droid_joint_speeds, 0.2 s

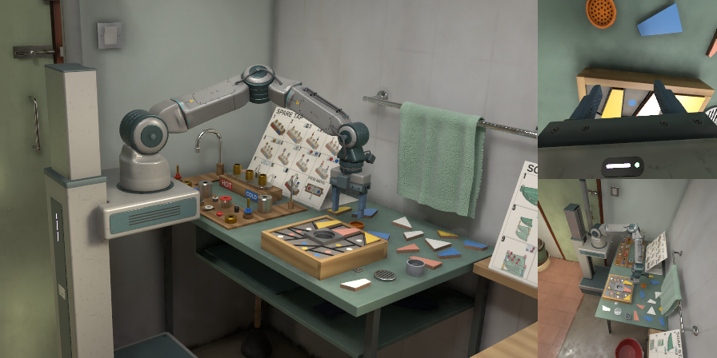R joints 6 69 -66 84 64 69 89, 503 -396 90, -1 -1 -100, 19 -98 1, 77. Torso joints 507. Base. Camera -771 -1617 717, 60 75 -29, 79 -62 3

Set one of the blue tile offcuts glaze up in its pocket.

[0.42, 0.38, 0.16, -1.22, -0.07, 0.25, -0.17, 0.28, 0.000, 0.000, 0.000, 0.00]
